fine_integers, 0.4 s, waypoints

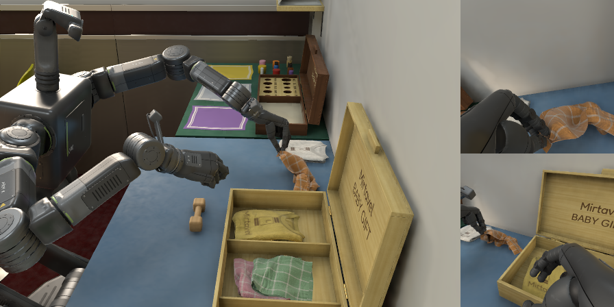R 529 -204 986, 7 57 -82, 98 9 15, 34, tips 15 22 124, 24 71 126, 6 71 126, -10 40 66, -21 39 59. L 721 116 904, 22 -20 -95, -90 -42 -12, 0, tips 13 -40 125, 24 -49 125, 6 -52 125, -10 -43 55, -22 -42 51. Base. Camera 673 -1162 1561, -8 88 -47, 100 8 -1
52895,-20404,98584,-17757,-20438,-7096,3380,1494,2248,12437,2380,7108,12571,639,7148,12563,-979,4015,6608,-2116,3948,5941,72110,11578,90381,25656,-16600,4591,0,1329,-3957,12511,2438,-4873,12518,595,-5195,12546,-987,-4316,5521,-2221,-4228,5083,0,0,0

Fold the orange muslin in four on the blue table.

52949,-20438,98590,-17762,-20436,-7097,3378,1511,2268,12437,2360,7132,12549,637,7142,12567,-982,4017,6637,-2085,3951,5943,69944,10932,95662,24953,-17705,5472,75,1702,-5902,11793,2116,-4166,12188,538,-4333,12116,-1006,-4350,5571,-2185,-4234,5095,-5,-53,-3
